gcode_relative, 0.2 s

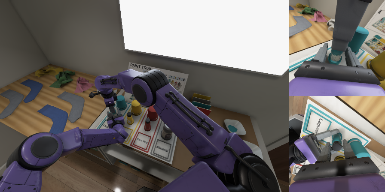R 626 -73 109, 0 0 -100, 99 -17 0, 39. L 628 -73 63, 97 -9 -24, -10 -100 0, 57. Base. Camera 122 -38 680, 63 -34 -70, -47 -88 0

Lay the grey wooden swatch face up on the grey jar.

T1 G91 G1 X0.3 Y0.3 Z2.2 A0.0 B0.0 C1.0 S39.1
T2 G91 G1 X-3.0 Y0.6 Z0.8
